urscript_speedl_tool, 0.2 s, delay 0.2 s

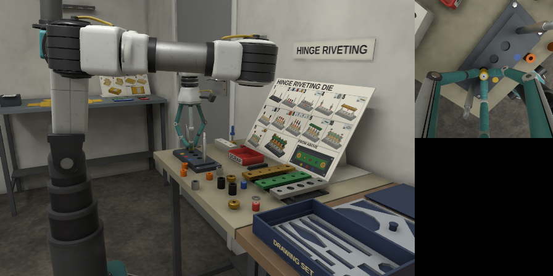R -59 306 1012, 0 100 -1, -80 -1 -59, 13, tips 0 -14 199, 12 7 199, -9 6 199. Base. Camera 356, 0 27 96, 100 0 0

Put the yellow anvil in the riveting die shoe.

speedl(in_tool([0.002, -0.004, 0.023, 0.00, 0.00, 0.00]), a=5)
rq_move(255)
set_thumb([0.000, 0.000, 0.000])
set_index([-0.008, 0.002, 0.000])
set_middle([0.000, 0.000, 0.000])
set_base([0.000, 0.000, 0.00])
